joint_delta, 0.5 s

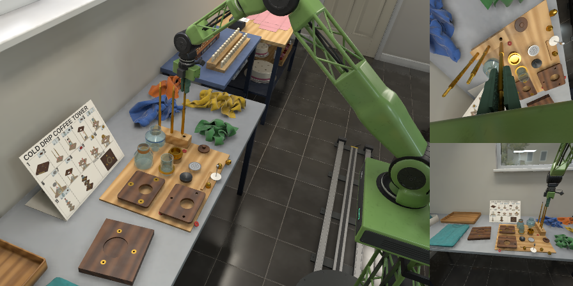R joints 15 51 83 0 46 -89, 958 -236 312, 0 0 -100, -96 27 0, 9. Torso joints 816. Base. Camera 445 1090 1189, 20 -75 -63, -94 -33 10

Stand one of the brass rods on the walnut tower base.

R429490469500541192491 B500500500
